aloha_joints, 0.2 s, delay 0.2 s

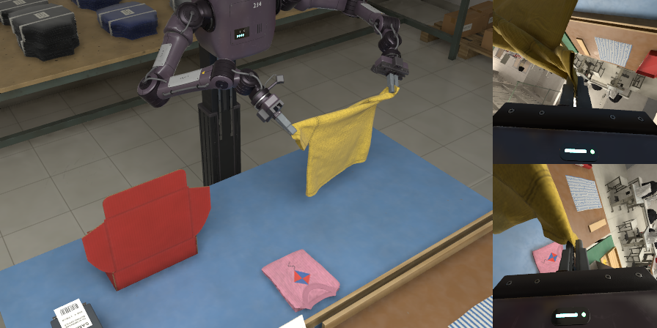R joints 40 47 -29 108 -55 -35 21, 639 -174 443, 76 31 -57, 64 -25 72, 2. L joints 43 71 -42 100 -35 6 -84, 635 270 444, 70 -54 -46, 40 84 -37, 3. Torso joints 930. Base. Camera 1726 -1052 1350, -67 44 -60, 55 83 -1
[0.750, 1.244, -0.733, 1.750, -0.610, 0.105, -1.463, 0.03, 0.692, 0.823, -0.500, 1.880, -0.953, -0.613, 0.363, 0.02, 0.930, 0.000, 0.000, 0.000]

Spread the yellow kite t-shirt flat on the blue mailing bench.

[0.801, 1.165, -0.795, 1.637, -0.686, 0.114, -1.624, 0.05, 0.665, 0.808, -0.573, 1.829, -0.834, -0.657, 0.221, 0.02, 0.930, 0.000, 0.000, 0.000]
